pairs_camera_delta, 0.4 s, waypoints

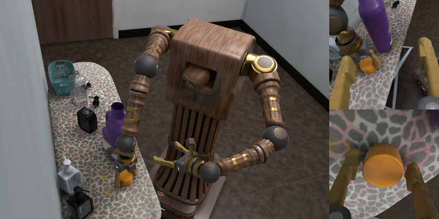R -162 284 1372, -8 75 66, 73 -41 55, 74. L 9 166 1253, -69 -23 69, 71 -42 57, 100. Camera 1858, 8 -75 -66

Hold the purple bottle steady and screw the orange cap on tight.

R: position x=+0 y=+3 z=+4 rotation rx=-0.3 ry=+0.2 rz=+0.1 grip=-40 | L: position x=+0 y=+0 z=+0
